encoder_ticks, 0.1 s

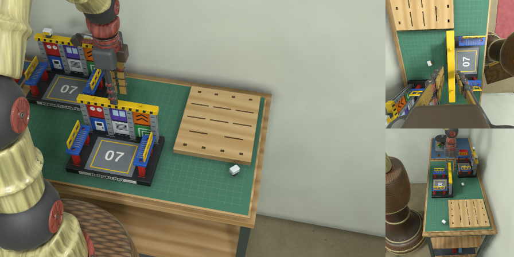R joints -1 6 36 99 0 38 92, 546 5 210, 0 0 -100, -100 3 0, 33. Torso joints 292. Base. Camera -284 -338 1094, 64 10 -76, 16 -99 1
2042,2111,2452,3180,2044,2485,3100,33,292,0,0,2048

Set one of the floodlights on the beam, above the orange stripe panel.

2042,2158,2428,3118,2044,2524,3043,33,292,0,0,2048
